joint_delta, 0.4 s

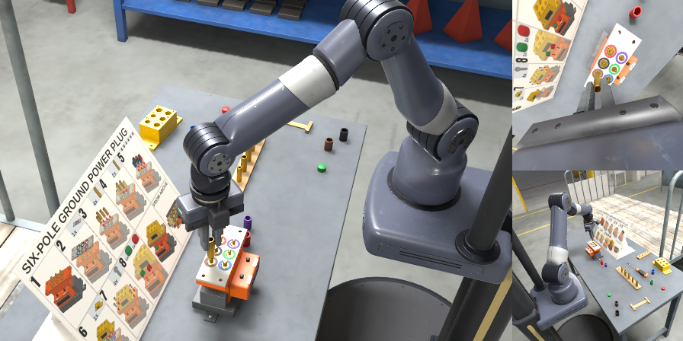R joints -44 43 70 0 67 89, 440 363 999, 0 0 -100, -71 -70 0, 14. Torso joints 541. Base. Camera 187 1100 1893, 17 -72 -68, -96 -27 4

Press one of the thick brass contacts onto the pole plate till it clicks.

R502510511500479498493 B500500500
